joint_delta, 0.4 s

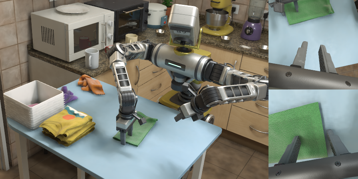R joints 105 -4 -124 60 -53 74 -51, 498 17 16, -10 -2 -100, 97 22 -10, 58. L joints 115 58 -107 83 -38 91 -81, 439 237 190, -20 -61 -77, -95 31 0, 26. Torso joints 392. Base. Camera 1507 774 906, -72 -52 -46, -61 79 6

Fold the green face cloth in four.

R493498498496497497499501 L499499500497500501499500 B500500500
